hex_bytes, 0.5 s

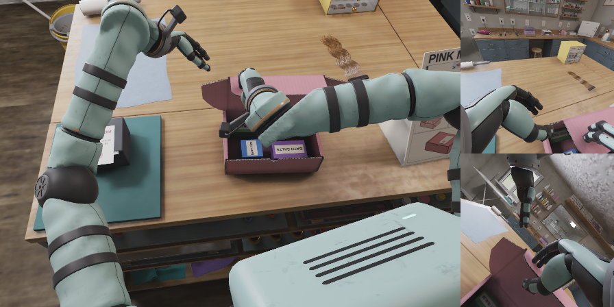R 39 511 476, -6 90 43, -12 -44 89, 31, tips 13 18 104, 18 61 105, 3 62 106. L -51 477 538, 71 70 -11, 13 -29 -95, 32, tips 15 -16 104, 18 -60 105, 4 -60 105. Base. Camera 1606, 1 84 54, 100 -1 0

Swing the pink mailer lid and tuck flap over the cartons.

7FA7B08C074B8017F9A058008008008008008008007EF7FB640831755A7661BA3DA02800800800800800800800800800800800800
